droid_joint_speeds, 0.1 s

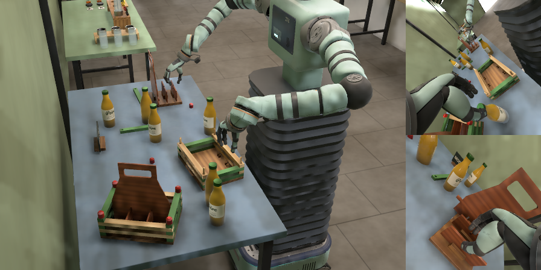R joints 10 80 -44 104 44 -34 61, 390 -431 96, 1 0 -100, 100 1 1, 26, tips 13 20 104, 18 59 105, 3 59 105. L joints 31 83 -40 100 137 -69 -45, 402 348 243, 0 0 -100, -27 96 0, 34, tips 13 -16 105, 18 -62 106, 4 -63 106. Torso joints 377. Base. Camera 802 1418 1019, -24 -81 -54, -96 29 -1

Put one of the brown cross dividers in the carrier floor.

[0.02, -0.22, -0.06, -0.23, -0.11, 0.07, -0.09, 0.74, -0.002, 0.041, 0.000, 0.000, -0.055, 0.002, 0.001, -0.050, 0.000, 0.00, 0.00, 0.00, 0.00, 0.00, 0.00, 0.00, 0.57, 0.000, 0.000, 0.000, 0.000, 0.000, 0.000, 0.000, 0.000, 0.000, 0.000, 0.000, 0.000, 0.00]
